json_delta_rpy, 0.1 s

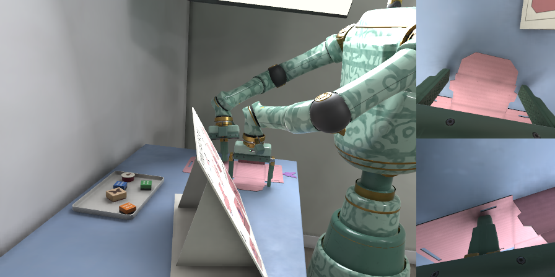R 505 -148 17, -6 39 -92, -97 19 14, 0. L 442 53 19, 0 0 -100, 98 -19 0, 110. Base. Camera 637 1104 467, -5 -96 -29, -100 4 5

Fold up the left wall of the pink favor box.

{"right": {"position": {"x": -0.5, "y": 0.1, "z": -1.2}}, "left": {"position": {"x": 0.1, "y": 0.4, "z": -0.6}}}
